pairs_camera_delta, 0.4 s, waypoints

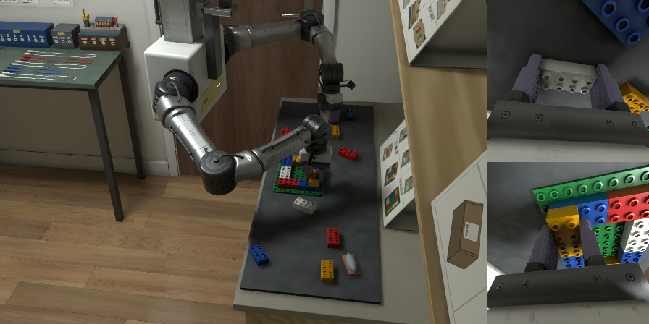R 225 43 1765, 3 81 58, -98 -8 17, 30. L 328 -183 2123, 3 81 58, 37 53 -76, 62. Base. Camera 1119, -3 -81 -58

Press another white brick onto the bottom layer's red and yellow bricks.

R: position x=+0 y=-1 z=-1 rotation rx=-0.1 ry=+0.0 rz=+0.1 grip=+15 | L: position x=+0 y=-3 z=-2 grip=-9
